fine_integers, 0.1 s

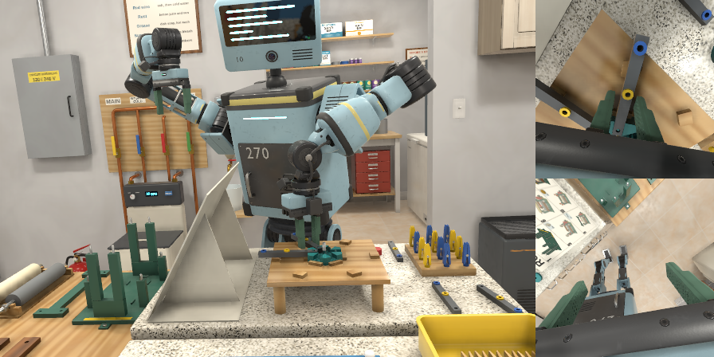R 326 -191 1317, 0 0 -100, 0 -100 0, 110. L 418 318 991, 0 0 -100, -85 53 0, 28. Base. Camera 1284 817 1336, -81 -56 -18, -56 82 -6
32609,-19051,131678,31381,22,15,11000,41762,31846,99098,-15242,27408,13,2782,0,0,0

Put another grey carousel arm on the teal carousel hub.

32608,-19050,131676,31380,21,14,11000,41661,31832,100198,-15259,27382,-11,2782,-15,-17,3
